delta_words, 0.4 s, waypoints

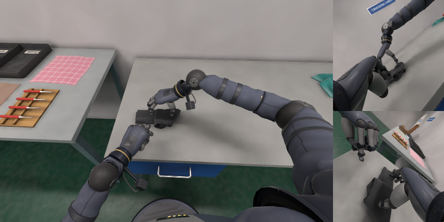R -22 517 396, -12 99 1, -99 -12 6, 75, tips 15 1 125, 21 92 126, 4 91 126, -13 91 122, -29 92 108. L -63 504 277, 30 77 57, -35 64 -68, 0, tips 21 -44 80, 18 -48 125, 6 -43 75, -10 -40 66, -22 -38 60. Base. Head -12 52. Camera 1375, 0 79 62, 100 0 0

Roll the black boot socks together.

R down 2 open 3t500499500i500501500m500502500r500502500l501503499 L right 0t500499500i500500500m500500500r500500500l499500501 B500500500 E500500
